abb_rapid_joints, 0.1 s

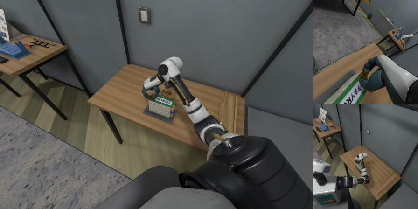R joints 24 33 104 60 -95 -34, 493 -315 137, -1 -1 -100, 63 78 -1, 23, tips 15 28 125, 24 66 125, 6 66 125, -10 40 65, -21 39 58. Torso joints 360. Base. Head -34 49. Camera 75 -60 661, 52 -36 -77, -56 -83 1
MoveAbsJ [23.8,33.3,104.4,60.5,-94.8,-34.2], vmax, fine, tool0;
g_MoveTo 23.5;
Set_thumb [15.2,27.9,124.6];
Set_index [23.8,66.3,125.0];
Set_middle [5.9,66.4,125.2];
Set_ring [-9.7,40.0,65.2];
Set_little [-21.1,38.6,58.4];
Set_torso [360.0];
Set_base [0.0,0.0,0.0];
Set_head [-34.3,48.6];

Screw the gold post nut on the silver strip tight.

MoveAbsJ [30.7,31.6,95.4,67.6,-104.8,-53.1], vmax, fine, tool0;
g_MoveTo 17.6;
Set_thumb [15.3,31.3,124.6];
Set_index [23.3,65.0,125.1];
Set_middle [5.9,63.6,125.1];
Set_ring [-9.7,39.8,65.7];
Set_little [-20.8,39.0,59.5];
Set_base [0.0,0.1,0.0];
Set_head [-34.2,48.6];
